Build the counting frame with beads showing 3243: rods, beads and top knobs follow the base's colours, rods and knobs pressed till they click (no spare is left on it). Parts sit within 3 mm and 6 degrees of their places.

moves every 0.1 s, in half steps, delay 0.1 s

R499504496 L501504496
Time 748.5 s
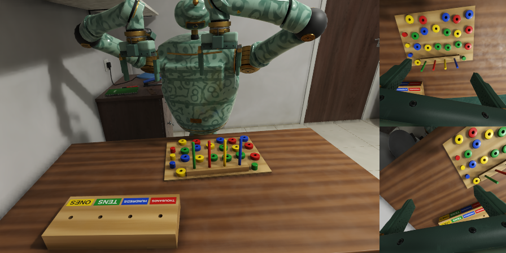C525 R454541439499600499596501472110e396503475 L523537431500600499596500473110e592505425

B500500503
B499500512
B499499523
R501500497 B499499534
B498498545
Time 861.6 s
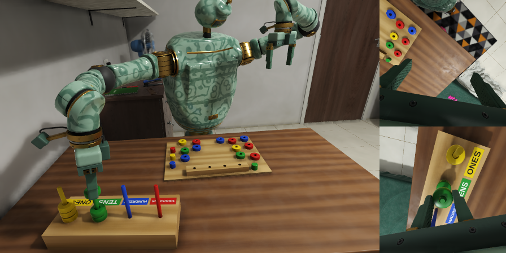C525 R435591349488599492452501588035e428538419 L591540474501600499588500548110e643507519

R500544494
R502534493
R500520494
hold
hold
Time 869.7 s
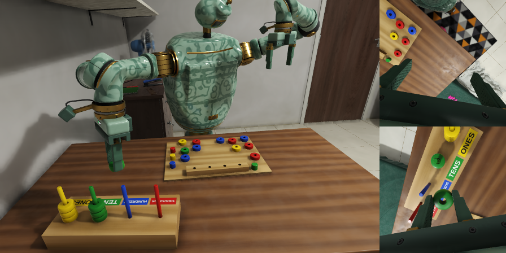C525 R441574354490599492440501580034e424532421 L591540474501600499588500548110e643507519

R464500464
R481504477
R493504486
hold
hold
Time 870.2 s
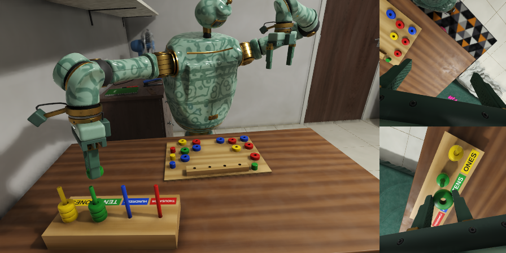C525 R437575351490599491440501580034e426532420 L591540474501600499588500548110e643507519

hold
R488510483
R476520475
R482526479
R493524487
R500522494
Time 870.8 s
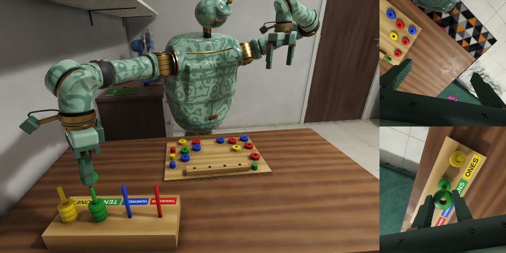C525 R434578348490599491440501580034e428533419 L591540474501600499588500548110e643507519

R501522496
R500524494
R499528492
R502536493
R502540493
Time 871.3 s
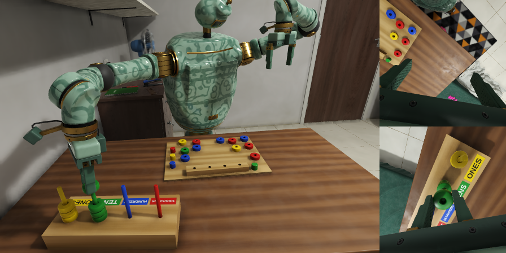C525 R434585348490599491440501580034e427536419 L591540474501600499588500548110e643507519

R500544494e466502523
R500544494
R501530496
hold
hold
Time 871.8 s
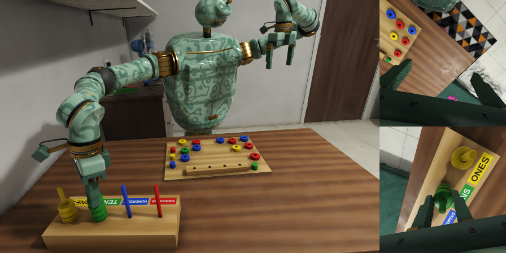C525 R434593348490599491440501580034e427538419 L591540474501600499588500548110e643507519

hold
R500502494500502500511
hold
hold
hold
R506496500
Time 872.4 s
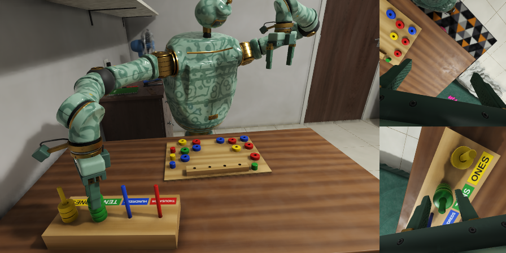C525 R434593348489599491441501581045e427538419 L591540474501600499588500548110e643507519

R519482510
R537480531500498500500
R558492556
R571508574502498499500
R578520582503496501500
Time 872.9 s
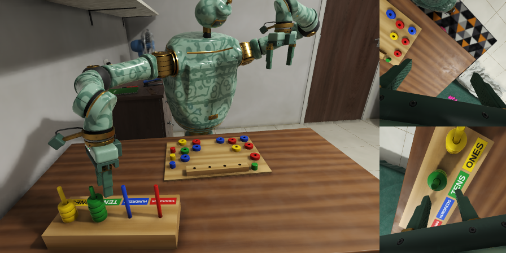C525 R444590358490599490440502580045e420537424 L591540474501600499588500548110e643507519

R579528584503494501500
R578532587502494499500
R577534589502494499500
R572536589502494499500
R571538591502492499500
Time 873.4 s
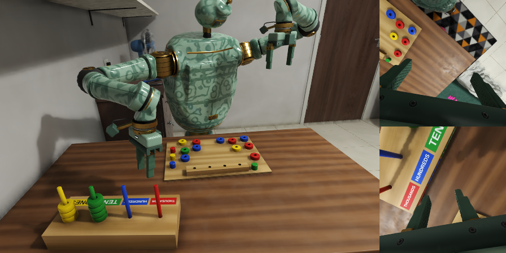C525 R465597382489599490436501577045e417540427 L591540474501600499588500548110e643507519

R570538594502492499500e490498508
R566536595504494499500
R562536597504496499500
R554534597502496499500
R544530593
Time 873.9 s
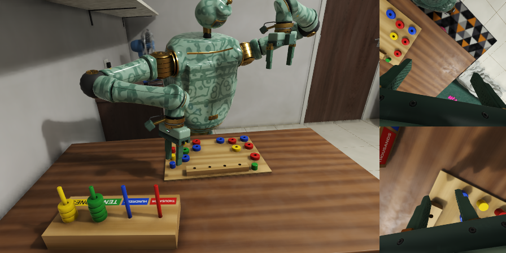C525 R483606408490599490432501573045e422543423 L591540474501600499588500548110e643507519

R533524575502498499500
R521516554
R511510532
hold
hold
